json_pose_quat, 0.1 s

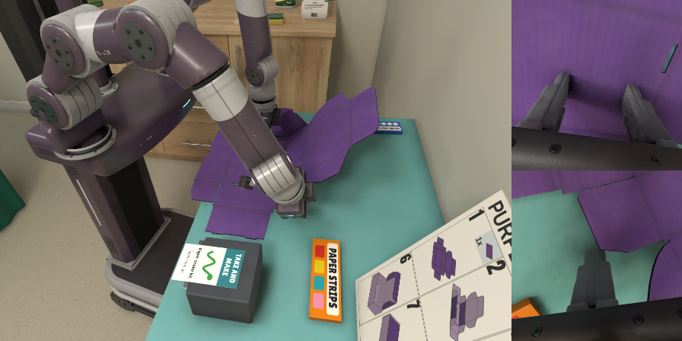R 521 -84 30, 11 52 -84, -27 83 48, 0. L 353 110 15, 0 0 -100, -19 98 0, 60. Base. Camera 647 -602 599, -31 68 -66, 92 38 -4
{"right": {"position": [0.521, -0.084, 0.030], "rotation": [0.091, -0.117, 0.953, 0.263], "gripper": 0.000}, "left": {"position": [0.353, 0.110, 0.015], "rotation": [0.001, 0.095, -0.995, 0.000], "gripper": 0.060}, "base": [0.000, 0.000, 0.000]}

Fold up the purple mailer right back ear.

{"right": {"position": [0.492, -0.081, 0.030], "rotation": [0.075, -0.118, 0.937, 0.319]}, "left": {"position": [0.352, 0.110, 0.006], "rotation": [0.004, 0.096, -0.995, 0.000]}}
